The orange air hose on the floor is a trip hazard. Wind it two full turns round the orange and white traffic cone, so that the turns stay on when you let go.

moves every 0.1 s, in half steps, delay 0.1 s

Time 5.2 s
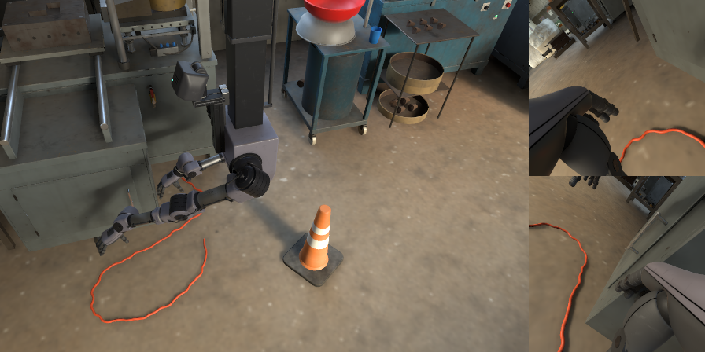C546 R395913613500600500405500468096t515488623i526605624m505606625r484606622l460602603e494843638 L342908528500600500595500531096t515512623i526395624m505394625r484394622l460398603e432817512

hold
L507508490499498497500
L520522475497494493500e513518495
L535536456492492490500e526534494
L548546443492490487500
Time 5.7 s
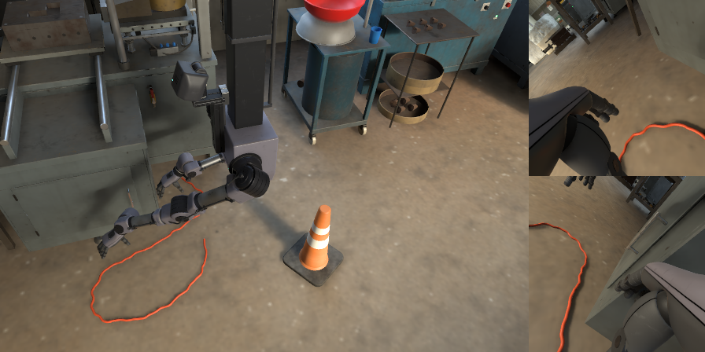C546 R395913613500600500405500468096t515488623i526605624m505606625r484606622l460602603e494843638 L346912522505600497594497535096t515512623i526395624m505394625r484394622l460398603e435820511

L558552436491488484500
L571558425489484480500
L577556422487484479500
L586556420487484479500
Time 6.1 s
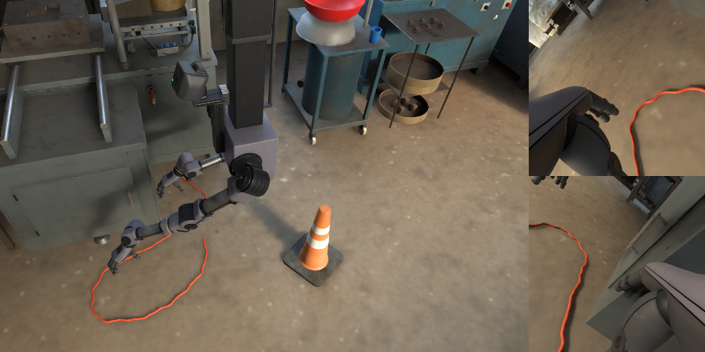C546 R395913613500600500405500468096t515488623i526605624m505606625r484606622l460602603e494843638 L361924506519598491588487546096t515512623i526395624m505394625r484394622l460398603e443829508

L591552424486484478500
L597548425486486478500
L597542428485486480500
L602538429486486478500
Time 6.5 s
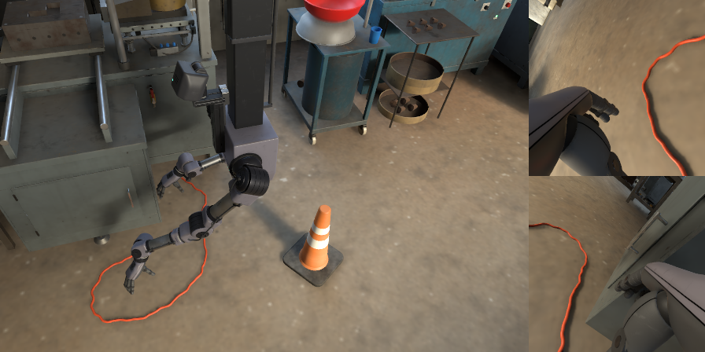C546 R395913613500600500405500468096t515488623i526605624m505606625r484606622l460602603e494843638 L382934489535592484580479557096t515512623i526395624m505394625r484394622l460398603e454838505

L602530432486486478500
L605526434486484478500
L609522436486486478500
L609516439485486480500
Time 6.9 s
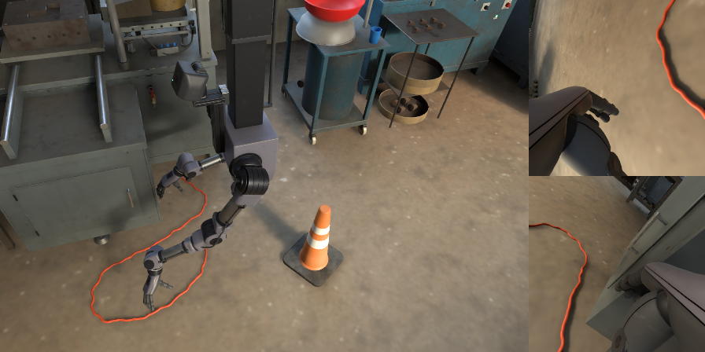C546 R395913613500600500405500468096t515488623i526605624m505606625r484606622l460602603e494843638 L406940475551584480569474568096t515512623i526395624m505394625r484394622l460398603e467845502

L613512441483486479500
L613506444484486477500
L615498445484488477500
L615492448484488477500
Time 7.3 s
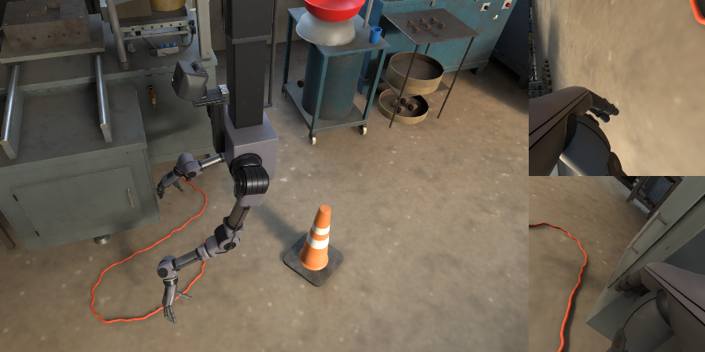C546 R395913613500600500405500468096t515488623i526605624m505606625r484606622l460602603e494843638 L431941462565572477557473577096t515512623i526395624m505394625r484394622l460398603e481850499

L619488450484486477500
L618482454483486479500
L616476458483488479500
L617470459481488478500
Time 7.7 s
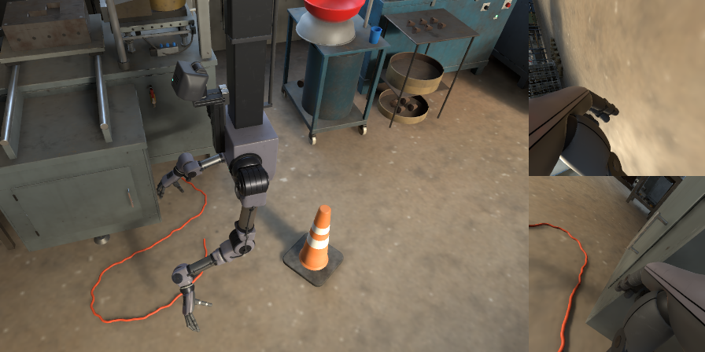C546 R395913613500600500405500468096t515488623i526605624m505606625r484606622l460602603e494843638 L457936452578558476545475586096t515512623i526395624m505394625r484394622l460398603e497852497

L615462462481488478500
L615456467481490478500
L605456470482490480500
L592458475485492483500
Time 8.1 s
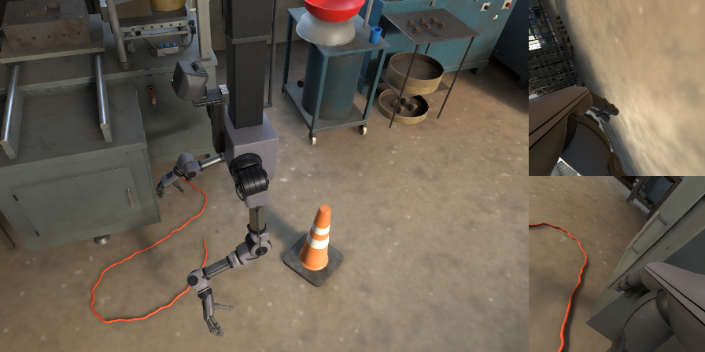C546 R395913613500600500405500468096t515488623i526605624m505606625r484606622l460602603e494843638 L482927444587542476534481592096t515512623i526395624m505394625r484394622l460398603e514851494

L570462482487494487500
L552470487490496490500
L532480493493496493500
L511492498
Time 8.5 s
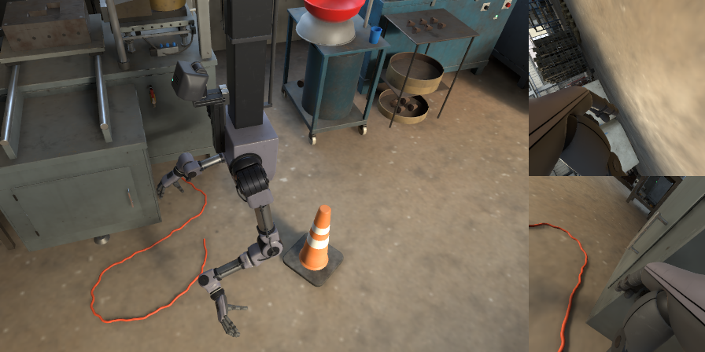C546 R396913613500600500405500468096t515488623i526605624m505606625r484606622l460602603e494843638 L495920441591534477530486594096t515512623i526395624m505394625r484394622l460398603e523849492

hold
hold
hold
B501501497
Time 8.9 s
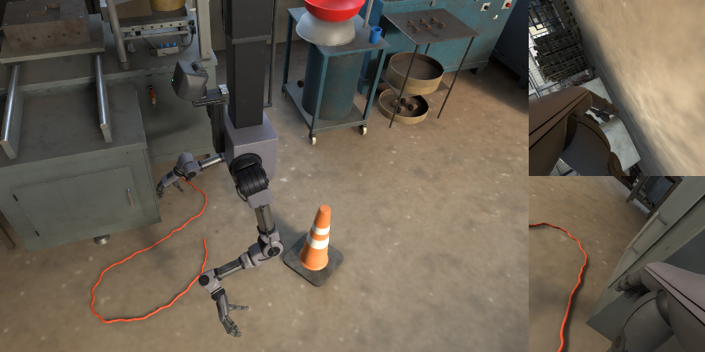C546 R395913613500600500405500468096t515488623i526605624m505606625r484606622l460602603e494843638 L495919441591533477529486595096t515512623i526395624m505394625r484394622l460398603e523849493

B504502491
B508504482
L497500498 B513506472
B517508463
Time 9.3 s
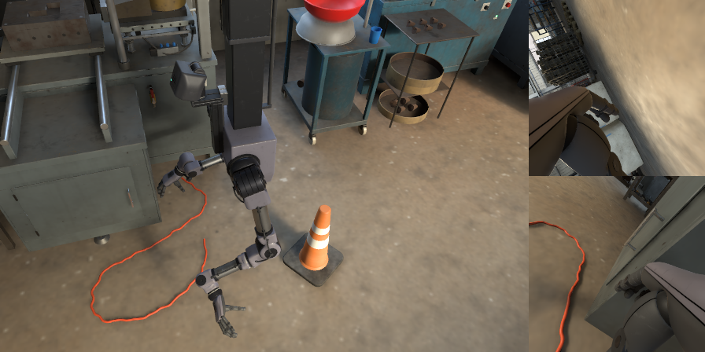C546 R396913616500600500404500473096t515488623i526605624m505606625r484606622l460602603e496843635 L487919439590533472534486593096t515512623i526395624m505394625r484394622l460398603e517849489

B521510455
B524512448
B528513441
B531514435
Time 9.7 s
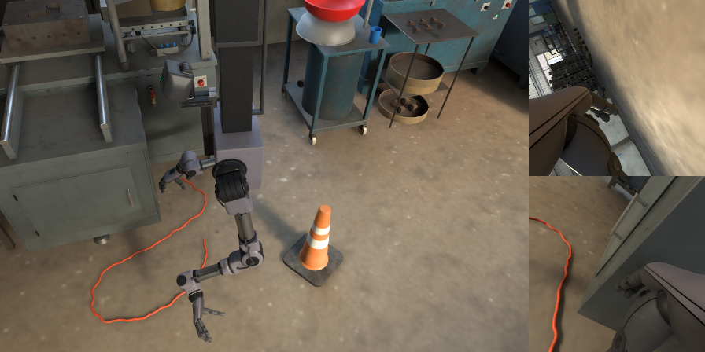C546 R397913622500600500401500489096t515488623i526605624m505606625r484606622l460602603e499843626 L460919433585533458548486587096t515512623i526395624m505394625r484394622l460398603e497849478

B533515429
B534515425
B536515422
B538516420
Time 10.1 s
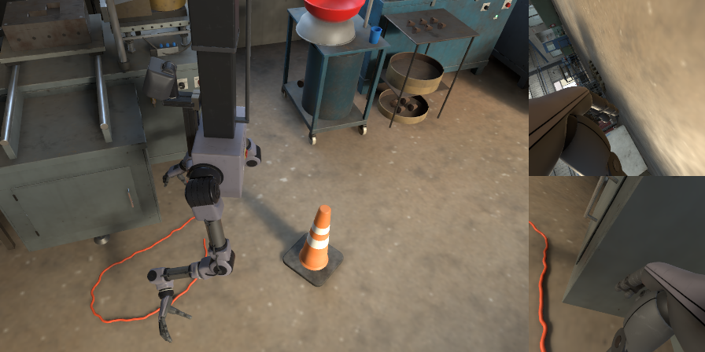C546 R401913632500600500401500511096t515488623i526605624m505606625r484606622l460602603e501843613 L419919434573533440566486573096t515512623i526395624m505394625r484394622l460398603e466850469

B538517420
B538517418
B536516421
B536516422
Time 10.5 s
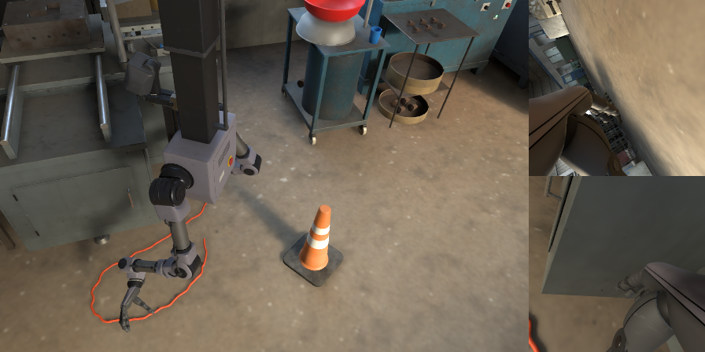C546 R408913641500600500406500535096t515488623i526605624m505606625r484606622l460602603e500843598 L376919444556533424582486555096t515512623i526395624m505394625r484394622l460398603e431850467

B534515428
B532514431
B529513436
B527512443
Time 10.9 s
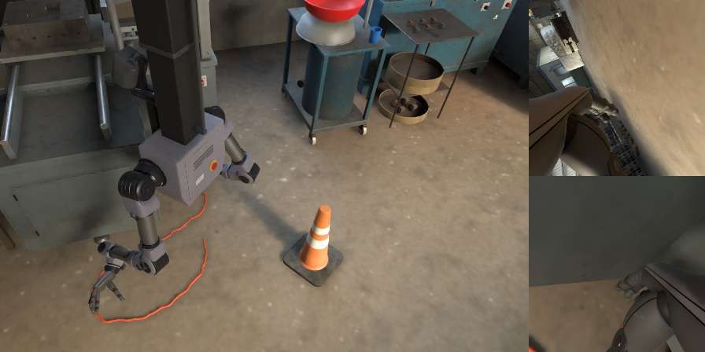C546 R415913647500600500416500554096t515488623i526605624m505606625r484606622l460602603e497843586 L343919462539533414592486536096t515512623i526395624m505394625r484394622l460398603e401850473

B523511450
B519509458
B515507466
B511506476
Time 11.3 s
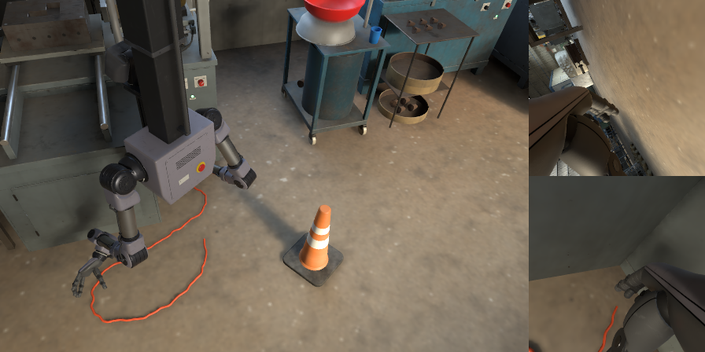C546 R420913651500600500424500565096t515488623i526605624m505606625r484606622l460602603e493843579 L324919477527533410596486524096t515512623i526395624m505394625r484394622l460398603e383850480

B507504484
hold
hold
hold
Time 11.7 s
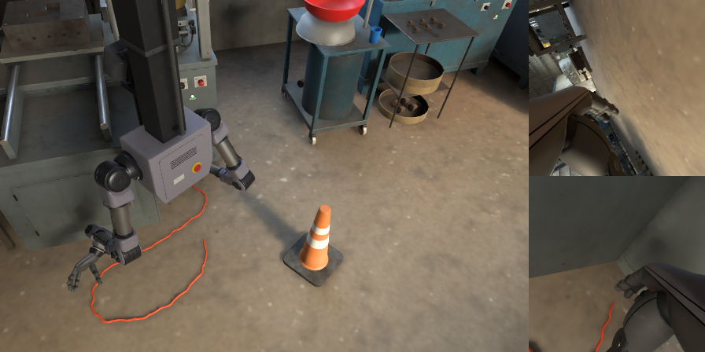C546 R421913651500600500426500567096t515488623i526605624m505606625r484606622l460602603e492843577 L321919480525533409597486521096t515512623i526395624m505394625r484394622l460398603e380849481

hold
hold
hold
hold
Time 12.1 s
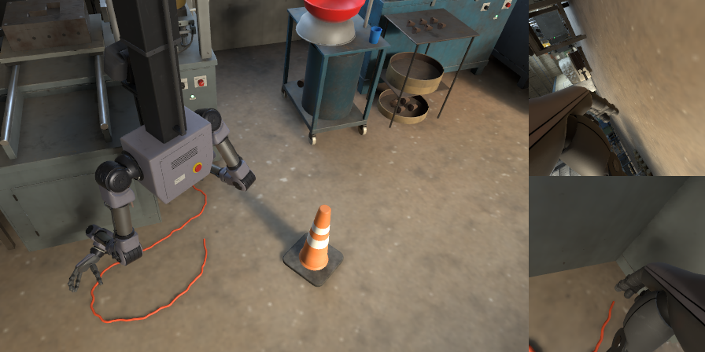C546 R422913651500600500426500567096t515488623i526605624m505606625r484606622l460602603e492843577 L321919480525533409597486521096t515512623i526395624m505394625r484394622l460398603e380849481

R505502503503502499500
R509504511507504500500
R513506516511504498500
R514506522517504497500
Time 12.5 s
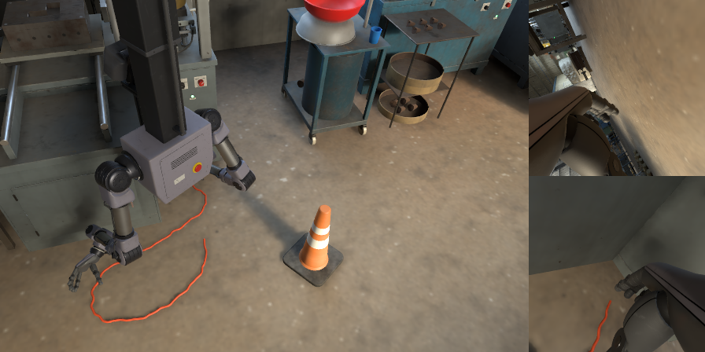C546 R423913653501600505427497568096t515488623i526605624m505606625r484606622l460602603e492843577 L321919480525533409597486521096t515512623i526395624m505394625r484394622l460398603e380849481

R518506524520506499500
R517506521524504500500
R514508515526498501500
R507510504528490502500
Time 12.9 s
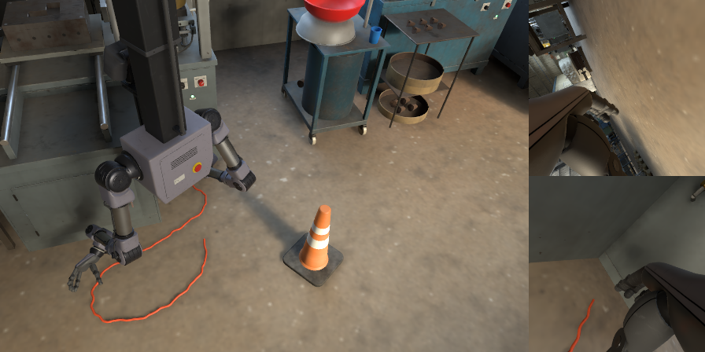C546 R427915659501598522428486568096t515488623i526605624m505606625r484606622l460602603e493842575 L321919480525533409597486521096t515512623i526395624m505394625r484394622l460398603e380849481

R498514492525484502500
R490522472519476503500
R484530448511468502500
R481542424503462502500
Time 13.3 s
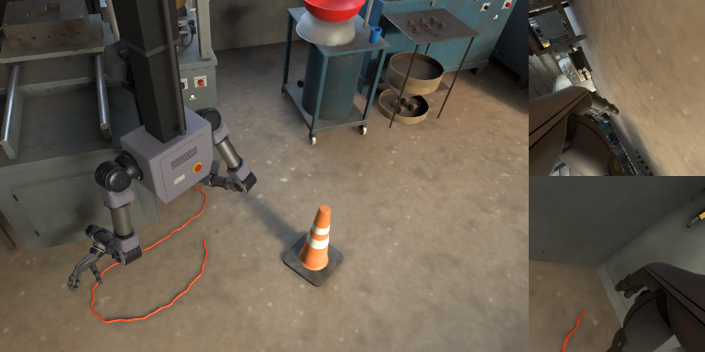C546 R425919653494593535418475552096t515488623i526605624m505606625r484606622l460602603e493841571 L321919480525533409597486521096t515512623i526395624m505394625r484394622l460398603e380849481

R484552402492458502500
R493564379482454498500
R507570365475452495500
R521570352467454492500
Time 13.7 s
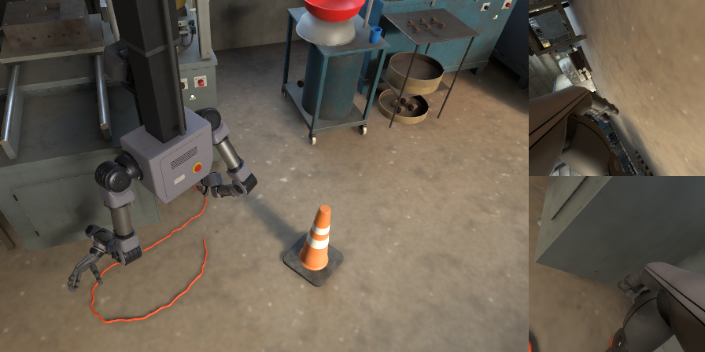C546 R423932628487596523405481525096t515488623i526605624m505606625r484606622l460602603e494840569 L321919480525533409597486521096t515512623i526395624m505394625r484394622l460398603e380849481

R534568347462458489500
R546560350460462485500
R556550361459466482500
R558536382464474482500
